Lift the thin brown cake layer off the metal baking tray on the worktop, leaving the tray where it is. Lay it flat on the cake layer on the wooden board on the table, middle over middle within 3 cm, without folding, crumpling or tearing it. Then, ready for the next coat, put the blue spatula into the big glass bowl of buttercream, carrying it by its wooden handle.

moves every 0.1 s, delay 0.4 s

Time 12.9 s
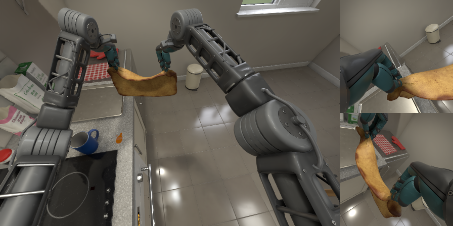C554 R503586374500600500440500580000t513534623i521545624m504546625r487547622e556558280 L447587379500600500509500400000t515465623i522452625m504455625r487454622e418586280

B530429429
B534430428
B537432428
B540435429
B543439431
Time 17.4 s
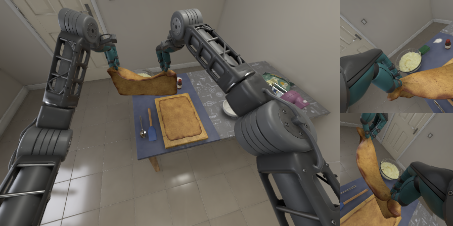C555 R495584375500600500443500582000t513535623i521546624m504547625r487547622e548556276 L440584382500600500506500400000t515464623i521452625m504455625r487454622e410584281

B532515464
B526513471
B520511477
B515508483
B509505489
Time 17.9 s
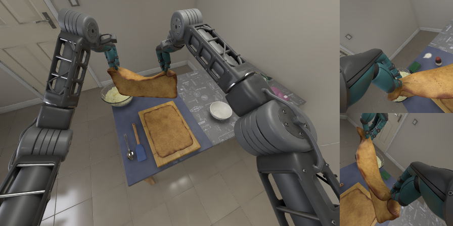C554 R496582376500600500441500581000t514536623i521546624m504547625r487547622e551555279 L440583382500600500508500400000t516464623i521452625m504455625r487454622e413583283

hold
hold
hold
hold
hold
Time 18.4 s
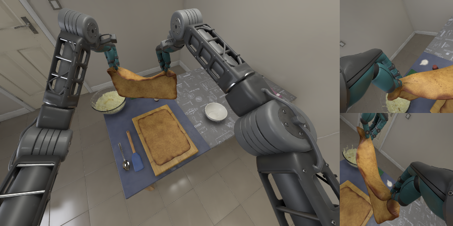C554 R495583375500600500440500580000t514536623i521546624m504547625r487547622e553555280 L439583379500600500510500400000t516464623i521452625m504455625r487454622e414583282

hold
hold
hold
hold
hold
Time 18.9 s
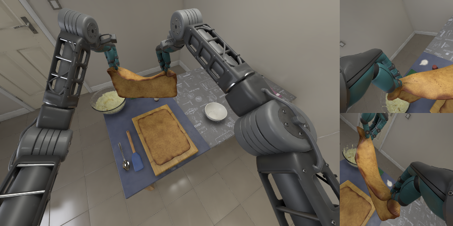C554 R495583374500600500439500580000t514536623i521546624m504547625r487547622e553555280 L439583378500600500510500401000t516464623i521452625m504455625r487454622e414583282

hold
hold
hold
hold
hold
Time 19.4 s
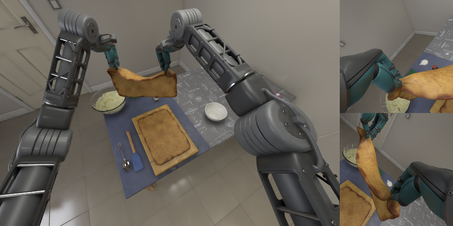C554 R495583374500600500439500580000t514536623i521546624m504547625r487547622e553555280 L439583378500600500510500401000t516464623i521452625m504455625r487454622e414583282

hold
hold
hold
hold
hold
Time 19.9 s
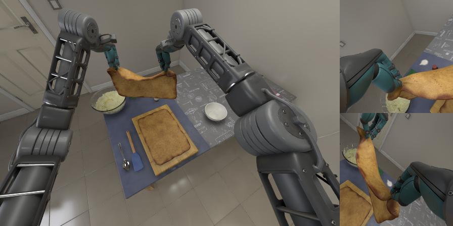C554 R495583374500600500439500580000t514536623i521546624m504547625r487547622e553555280 L439583378500600500510500401000t516464623i521452625m504455625r487454622e414583282

hold
hold
hold
hold
hold
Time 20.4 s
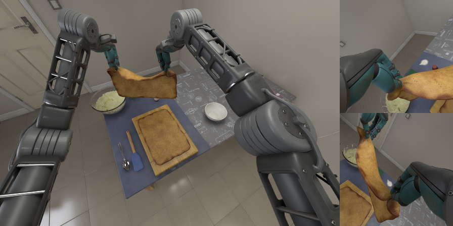C554 R495583374500600500439500580000t514536623i521546624m504547625r487547622e553555280 L439583378500600500510500401000t516464623i521452625m504455625r487454622e414583282

hold
hold
hold
hold
hold
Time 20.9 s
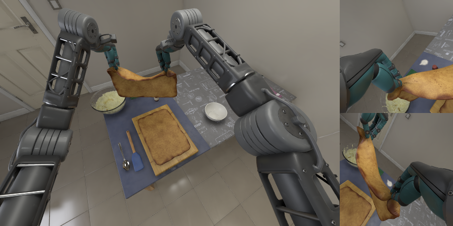C554 R495583374500600500439500580000t514536623i521546624m504547625r487547622e553555280 L439583378500600500510500401000t516464623i521452625m504455625r487454622e414583282

R503501497500502500500 L504502500500502500500
R506504493500505500500 L508505501500505500500
R513510485500509500500 L516510501500509500500
R518514478500512500500 L522514501500512500500
R523518471500516500500 L530518501500515500500
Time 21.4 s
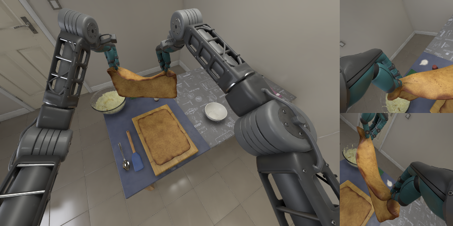C554 R495583374500600500440500580000t514536623i521546624m504547625r487547622e553555280 L439583378500600500510500400000t516464623i521452625m504455625r487454622e414583282

R525519467500518500500 L535520501500518500500
R525521465500519500500 L538521501501520500500
R524520465499519500500e540500488 L539521501501520500500
R523521465499520500500e533498488 L540520500500519499500
R522520467499520500500e527498489 L542521500500519499500
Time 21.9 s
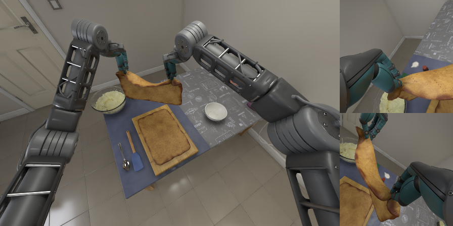C554 R503589364500600500457500590000t514536623i521546624m504547625r487547622e575558280 L450590379500600500490500400000t516464623i521452625m504455625r487454622e417586283

R521522468500520500500 L543523499500520500500
R519523469500519500500 L543524498500520500500
R518527469499519500500 L544526497500519500500
R517528471499519500500 L544528496501519499500
R516530473499519500500 L544530495501518500500
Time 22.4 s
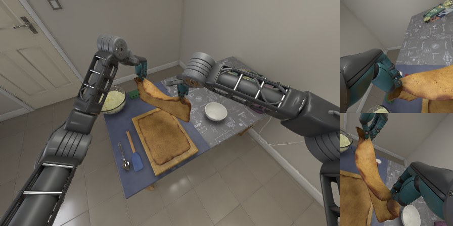C554 R515600347500600500490500599000t514536623i521546624m504547625r487547622e595558274 L470601379500600500457500410000t516464623i521452625m504455625r487454622e425590283

R514532474500518500500 L540532495500517500500
R507532477500515500500e502511500 L531532494500515500500
R500533479499511499500e496509503 L518532492500511499500
R490532482499507499500 L502532490500507500500
R482532484500504500500 L489532488500504500500
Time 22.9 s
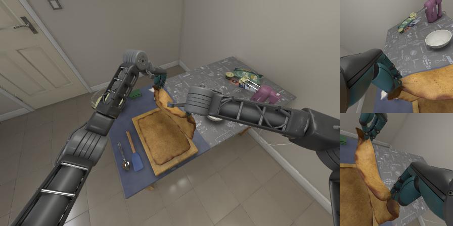C554 R524615332500600500523500597000t514536623i521546624m504547625r487547622e603562271 L492615377500600500430500429000t516464623i521452625m504455625r487454622e436593284

R477530485500502500500 L479530486
R473529485 L473529485e471527485
R471527484 L470527485
R470526484 L469526485
R470525484 L470526484
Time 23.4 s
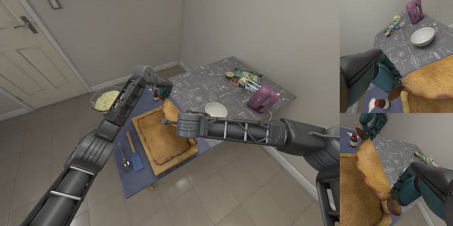C554 R521630322500600500538500593000t514536623i521546624m504547625r487547622e600568273 L496631372500600500420500441000t516464623i521452625m504455625r487454622e439600281

R470525483 L470525484
R471525483e471515506 L470525484500500500500
R471525484e471513505 L471524485
R473523486 L474523486
R476523487 L476523488
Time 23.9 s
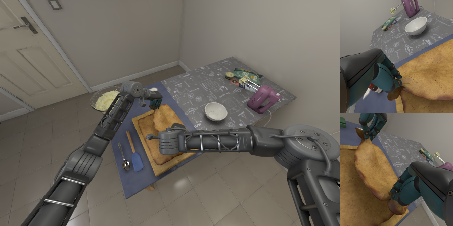C554 R506645314500600500538500593000t514536623i521546624m504547625r487547622e587577278 L482645363500600500420500441000t516464623i521452625m504455625r487454622e425614273

R479521489 L478522489t505462479
R481521490 L481521490
R484520491 L484520491
R487520492 L486520493
R491517495e489509498 L490517495
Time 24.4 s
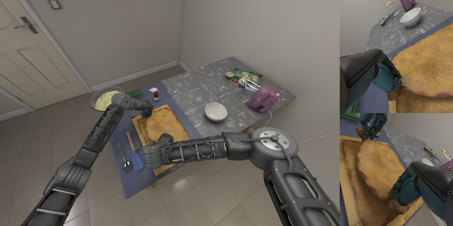C554 R493657306500600500538500593000t514536623i521546624m504547625r487547622e573585280 L468658356500600500420500441000t516464623i521452625m504455625r487454622e414622263

R493514496e491505499 L494514496
R496509498 L496509498
R497506498 L497507499
hold
R499502499
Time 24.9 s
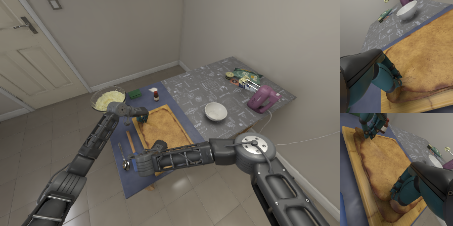C554 R486666303501600500538500593000t514536623i521546624m504547625r487547622e564591279 L461667352500600500419500441000t516464623i521452625m504455625r487454622e409625257

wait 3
Rt506534482i497480488m501490493r500502500 Lt504465482i497522488m501508494r500497500
Rt504518493i499497497m500503497r500508500 Lt502482493i499506496m500496498r500491501
Rt501496501i500515501m500516501r500518500 Lt500504500i500486501m500482500r499482501
Rt501488502i500521501m500519501r500519500 Lt499512502i500481501m499479501r500480501
Rt501484502i500520500m500518500 Lt499516502i499481499m500481500r501488499
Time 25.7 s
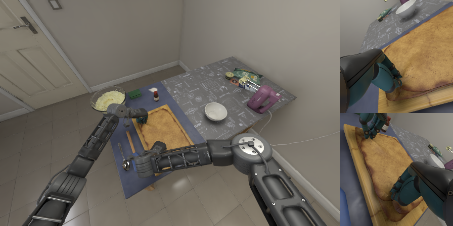C554 R485669302500600500537500593000t514536623i521546624m504547625r487547622e563592279 L461669352500600500419500441000t516464623i521452625m504455625r487454622e409626256

R500500501m500511500r500506500 L500500500i499489499m500491500r501494499
Rt500496500m500507500 Li500496499
Rt500500501 Li500500501
R500498501 L500498500t501501501m500500501
R500494501t500501500i500501501m500501500 L500494500t501495500r500503500
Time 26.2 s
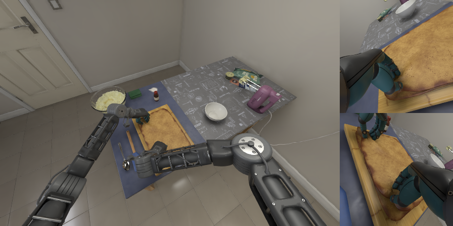C554 R485669302500600500538500593024t515527624i521567625m504566625r487567622e563592279 L460669352500600500419500441024t515472624i521433626m504433625r487432622e409626257

R501486500m500500501 L500487500t501487498i500504499m500502500
R501479500i500498501m500498501 L500479500t500499500i500501500m500501500r500499500
R504472499i500497500m500497500 L499474498
R511468499e514480504 L497473496
R520465498 L495474493t500503500
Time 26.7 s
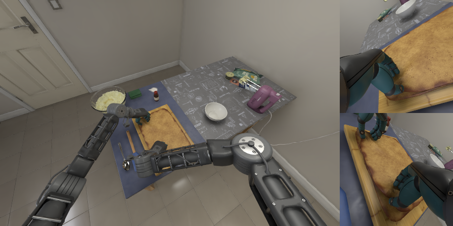C554 R485668302500600500538500593033t515524625i521572625m504572625r487569622e563592279 L460668352500600500419500441031t515476624i521430626m504430625r488431622e409626257

R530463497 L492476490
R536463496 L490479488500500500500t500501500
R537464495 L490481487
R531470496e534482494 L492485489
R522478497e524486495 L494489492
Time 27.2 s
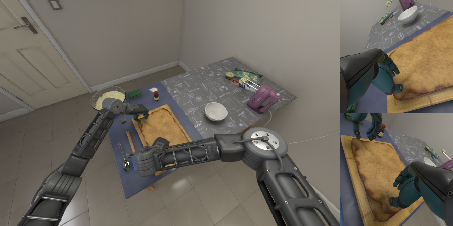C554 R490654302500600500538500593030t515524624i521570626m504570625r487569622e569585280 L459657350500600500419500441029t515475624i521431626m504431625r488430622e405624257

R512487499e513492497 L497493496
Re505497499
hold
L500500500
hold
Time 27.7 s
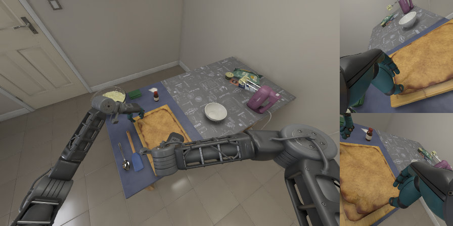C554 R506638300500600500538500593030t515524624i521569625m504570625r487569622e586576278 L455648345500600500420500441030t515476624i521431626m504431625r488430622e399623254

hold
hold
Lt500501500i500498500
Lt500508502i499489502m500509494r500505498
Lt500521502i497476501m501522477r501521485
Lt500530499i495470498m502523462r502527467
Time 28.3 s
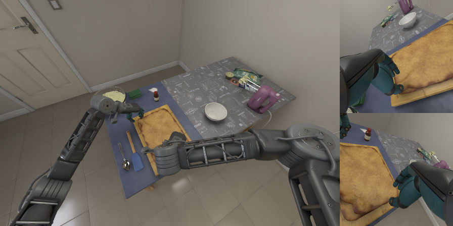C554 R507637300500600500538500593030t515524624i521569625m504570625r487569622e587575278 L455647345500600500420500441030t515476624i521431626m504431625r488430622e399623254

Lt501527497i496476496m502513463r502522454
Lt500516497m501502477r501507465
Lm500501489r501501483
Lm500501494r500500494
Lr500500496
L499500498t500489501i499511501
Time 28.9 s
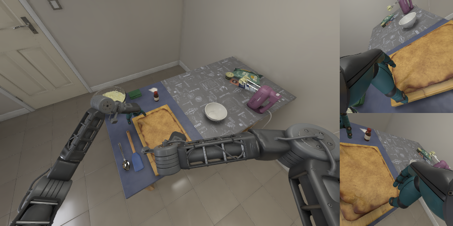C554 R507637300500600500538500593030t515524624i521569625m504570625r487569622e587575278 L455647345500600500420500441063t515506625i516398625m506456587r490460586e399623254

L498502496500501500500
L497504492t500488500i500513499
L495506487500502500500t500491496i500513489
L494508482500503500500t500489489i501515483
L492510478500504500500t501488484i501511486
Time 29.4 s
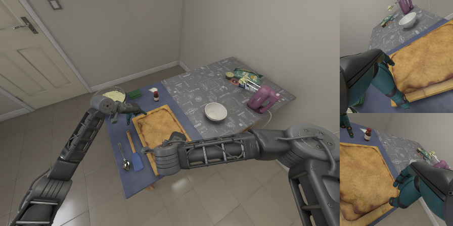C554 R507637300500600500538500593030t515524624i521569625m504570625r487569622e587575278 L455647344500600500420500441067t515509624i515398625m506457574r490460566e399623254

L491512476500505500500t501490486i502510493
L491513475500505500500t501488492i500503498
L491512475500505500500t500493498i500503500
L491512475500504500500t500495499i501507498m500500499r500500499
L491512475500504500500t500501500i500503500m500499500r500500501
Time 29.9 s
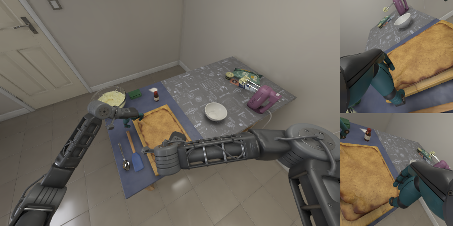C554 R507637300500600500538500593030t515524624i521569625m504570625r487569622e587575278 L452650337500600500417500444033t516488614i516423609m506457574r490460566e395624247

L491512475499505500500t500499500m500500501r500500501
L492514478499505500500i500500501m500500501
L494516482t500493498i501508497m500500498r500500498
L496518487500502500500t500499500i500499500m500500499r500500499
L497521491i499497501m500500501
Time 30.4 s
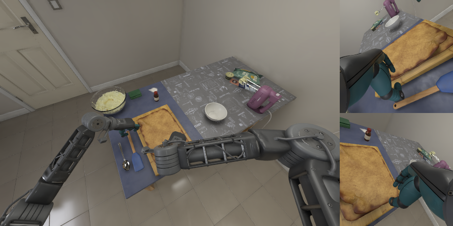C554 R507637300500600500538500593030t515524624i521569625m504570625r487569622e587575278 L447657324500600501413501451018t517477606i517431607m506456574r490460566e387626236

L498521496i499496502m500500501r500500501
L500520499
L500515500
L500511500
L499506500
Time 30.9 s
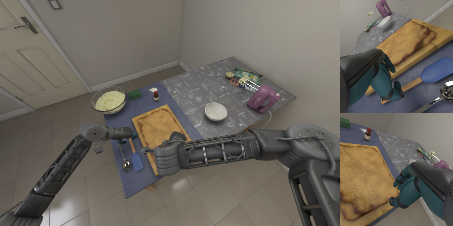C554 R507637300500600500538500593030t515524624i521569625m504570625r487569622e587575278 L445665316500600500410500456016t516475606i517431607m506456574r490460565e384626228

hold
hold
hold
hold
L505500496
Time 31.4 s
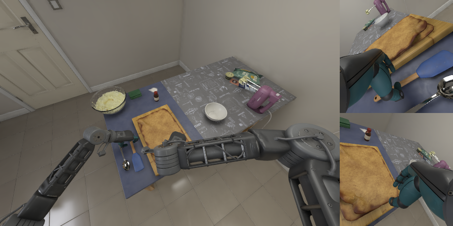C554 R507637300500600500538500593030t515524624i521569625m504570625r487569622e587575278 L444672315501600500410500456018t516476607i517430608m506456574r490460566e385627226

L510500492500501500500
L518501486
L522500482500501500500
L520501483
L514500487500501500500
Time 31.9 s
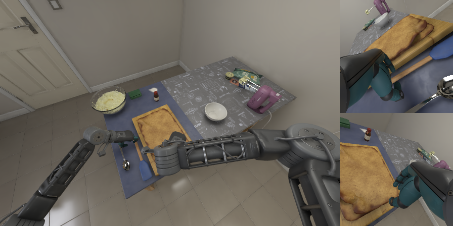C554 R507637300500600500538500593030t515524624i521569625m504570625r487569622e587575278 L445672315500600500410500456018t516476607i517430608m506456574r490460566e385628226

L507500494
hold
hold
L500500500
hold
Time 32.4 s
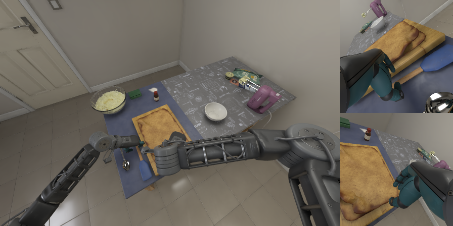C554 R507637300500600500538500593030t515524624i521569625m504570625r487569622e587575278 L454672308500600500410500457018t516476607i517430608m506456574r490460566e385629223

L502500498
L505500496500499500500
L508501494
L509501493500498500500
L507500494
hold
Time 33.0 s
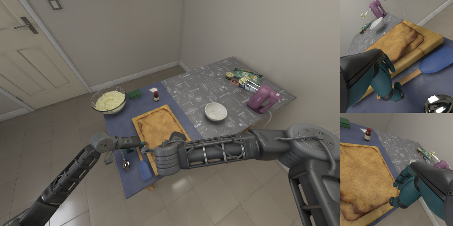C554 R507637300500600500538500593030t515524624i521569625m504570625r487569622e587575278 L455672307500600500409500458018t516476607i517430608m506456574r490460566e386629223

hold
hold
L499499500499500501500t499511503i498489504
L498499499499500502500t499515511i498480515
L497498499499500503500t499522516i499473516
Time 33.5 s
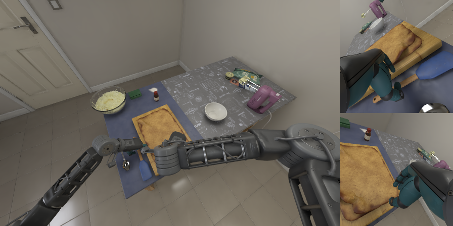C554 R507637300500600500538500593030t515524624i521569625m504570625r487569622e587575278 L458672304500600500410500456018t516476607i517430608m506456574r490460566e386630221

L496497499498500503500t499524512
L495496499498500503500t500519505i501492502
L495496499498500503500i500495499
L495497498498500503500t500503500
L495497498498500504500
L495497499498500504500
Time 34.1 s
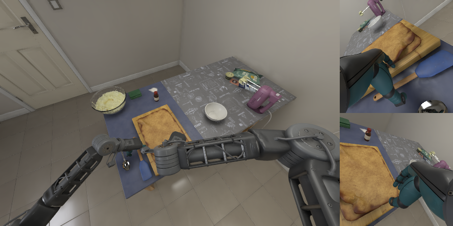C554 R507637300500600500538500593030t515524624i521569625m504570625r487569622e587575278 L457671304497600498410497456057t515501623i515401625m506456574r490460566e386629223

L495496499498500504500
L495497498498500503500
L495497498498500503500
L495497498498500503500
L495496499498500503500
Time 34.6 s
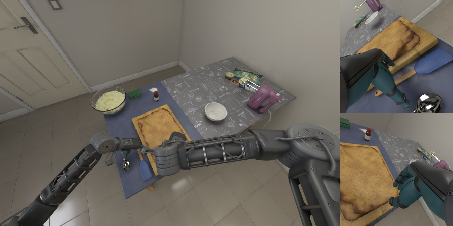C554 R507637300500600500538500593030t515524624i521569625m504570625r487569622e587575278 L454670303491599495411490456069t515510624i515396624m506456574r490460566e385628224

L496497499499500503500
L497498499499500502500
hold
hold
hold
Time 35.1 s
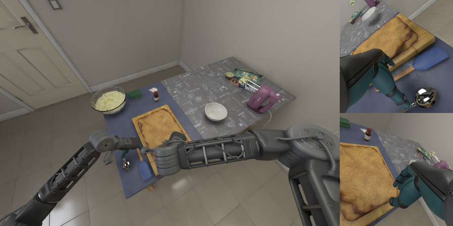C554 R507637300500600500538500593030t515524624i521569625m504570625r487569622e587575278 L451668302485599492412483456069t515511624i515396624m506456574r490460566e384626226

L499507500
L499514499
L499519498
L499519499
L499516499
L498513499
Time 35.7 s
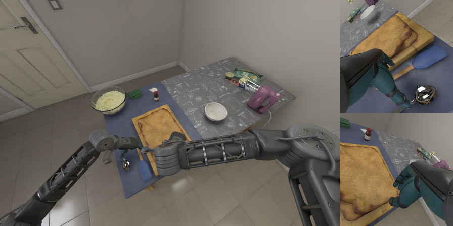C554 R507637300500600500538500593030t515524624i521569625m504570625r487569622e587575278 L450668302484598491412481456069t515511624i515396624m506456574r490460566e383626226

L494507497
L490503495
L488500494
L487500494
L488499495
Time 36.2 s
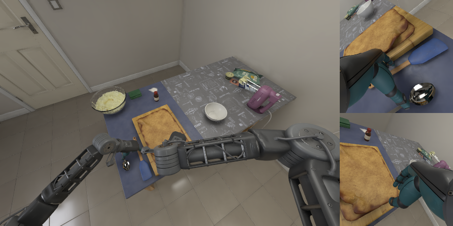C554 R507637300500600500538500593030t515524624i521569625m504570625r487569622e587575278 L449677301484598491412481456069t515511624i515396624m506456574r490460566e384627224

L490500495
L494500497
hold
hold
hold
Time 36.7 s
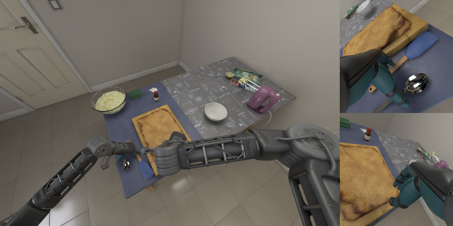C554 R507637300500600500538500593030t515524624i521569625m504570625r487569622e587575278 L444677298484598491412481456069t515511624i515396624m506456574r490460566e380624220

L500498500t500486501i500512501
L501495500t500486500
L502490501t500488498i500512498
L502486501t500492492i500512488
L503487502500499500500t500489485i501513483
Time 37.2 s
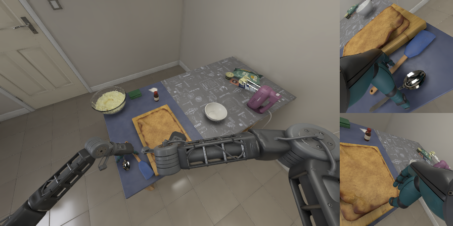C554 R507637300500600500538500593030t515524624i521569625m504570625r487569622e587575278 L442677298484598491412481456069t515511624i515396624m506456574r490460566e379624219

L504490502501498499500t500490485i501510486
L505494501502497498500t501489490i501509494
L505498501502496497500t500497498i500501500
L505500501502495497500t501488496i502510496m500500498r500500498
L506501502502495497500t501496499i501504499m500500501r500499500
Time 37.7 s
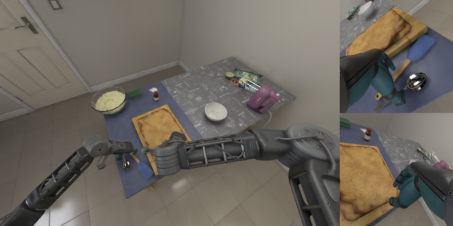C554 R507637300500600500538500593030t515524624i521569625m504570625r487569622e587575278 L443673298484598491412481456036t516489616i515420614m506456574r490460566e378623220

L506501502502495497500i500502500m500500501r500500501
L506501501502495497500r500500501
L506501501502495498500t500500499i500502500
L506501501502496498500t500491497i501510496m500500497r500500497
L506501502502496497500t500500501i500499500m500501500r500500499
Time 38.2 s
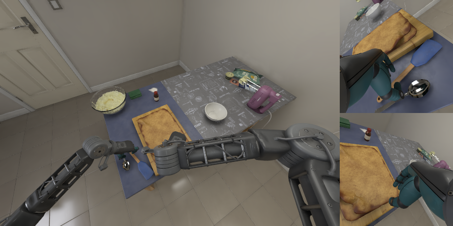C554 R507637300500600500538500593030t515524624i521569625m504570625r487569622e587575278 L446671299489599493415487449016t517475606i517432606m506456573r490460565e379624219

L505501502502495497500t500502501m500500501r500500501
L505501502502495497500
L506501501502495497500r500500501
L506500501502496497500
L505500501502496498500
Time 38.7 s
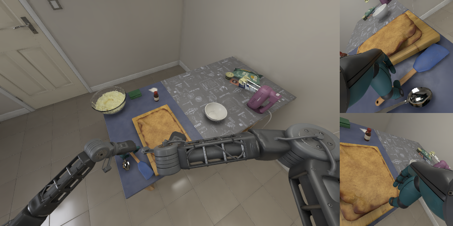C554 R507637300500600500538500593030t515524624i521569625m504570625r487569622e587575278 L449672300494600496419492442011t517472605i518435605m506457573r490460564e380626216

L504501501502497498500
L503501501501498499500
hold
Le502503498
hold
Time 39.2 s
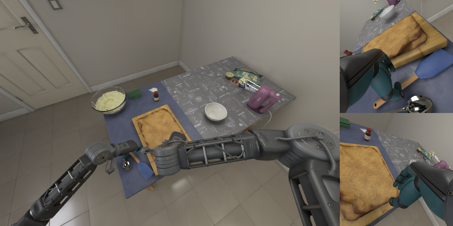C554 R507637300500600500538500593030t515524624i521569625m504570625r487569622e587575278 L452672301499600499424498436018t517476606i517430607m506456575r490460566e382628214

hold
L497503500500497500500
L494507501500495500500
L493513500500495500500
L495518500500496500500
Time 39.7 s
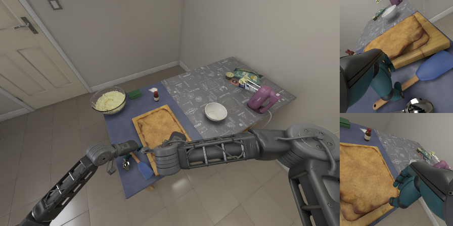C554 R507637300500600500538500593030t515524624i521569625m504570625r487569622e587575278 L453672301500600500425500434018t517476606i517430607m506456575r490460566e383629213

L497519500
L499519500
L499516500
L500513500
L500510500
